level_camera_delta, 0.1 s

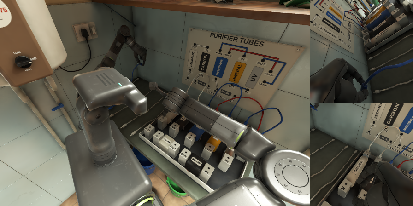R 57 464 482, -29 94 20, 56 0 83, 30, tips 15 24 124, 23 69 126, 6 69 125, -10 41 66, -21 39 60. L -95 418 918, 8 99 14, -91 1 42, 1, tips 15 -35 124, 17 -58 125, 7 -45 63, -10 -43 56, -22 -42 51. Base. Camera 1569, 0 65 76, 100 0 0

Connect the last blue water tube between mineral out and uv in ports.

R500500500500500500501t500500500i500500500m500500500l500500500 L499472468483489507499t502488496i502512496m500500500r500499499l500499499 B500500500
